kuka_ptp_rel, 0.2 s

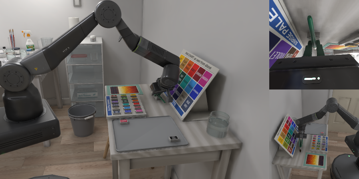R joints 22 64 54 49 71 60, 694 -126 828, 25 67 -70, -96 26 -10, 13. Torso joints 431. Base. Camera 2 -936 1292, 51 77 -39, 83 -55 2

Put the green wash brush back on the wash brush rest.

PTP_REL {A1 -0.02, A2 0.19, A3 0.18, A4 0.21, A5 -0.53, A6 -0.65}
GRIP(28.6)
